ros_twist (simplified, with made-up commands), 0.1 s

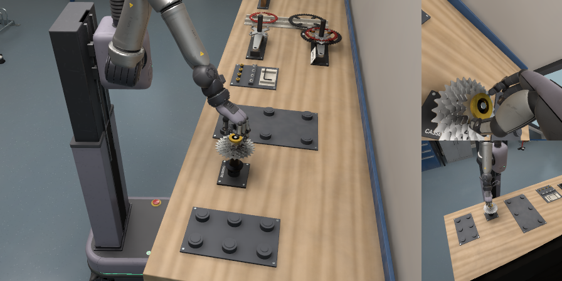R 407 -313 151, 0 0 -100, 86 -51 0, 30, tips 13 10 104, 12 68 106, 5 37 62, -8 34 55. Base. Camera 342 -1313 916, -1 79 -62, 100 1 0

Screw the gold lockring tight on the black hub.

twist: {linear: {x: 0.007, y: -0.009, z: -0.003}, angular: {x: 0.01, y: -0.03, z: 1.71}}
gripper: {position: 0.029}
thumb: {thumb_x: 0.000, thumb_y: 0.000, thumb_z: 0.000}
index: {index_x: 0.000, index_y: 0.000, index_z: 0.000}
middle: {middle_x: 0.000, middle_y: 0.000, middle_z: 0.000}
ring: {ring_x: 0.000, ring_y: 0.000, ring_z: 0.000}
cmd_vel: {linear: {x: 0.000, y: 0.000}, angular: {z: 0.00}}
